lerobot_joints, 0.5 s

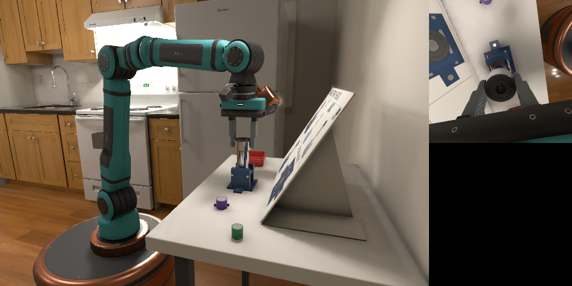R joints 34 5 91 0 83 -104, 603 -364 124, 0 0 -100, -94 34 0, 45. Camera 566 -1076 285, -6 97 -22, 100 5 -2
{"j1.pos": 33.8, "j2.pos": 5.2, "j3.pos": 91.3, "j4.pos": -0.2, "j5.pos": 83.3, "j6.pos": -103.7, "grip.pos": 41}

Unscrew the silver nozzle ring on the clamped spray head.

{"j1.pos": 33.8, "j2.pos": 5.2, "j3.pos": 91.0, "j4.pos": -0.1, "j5.pos": 83.5, "j6.pos": -166.4, "grip.pos": 32}
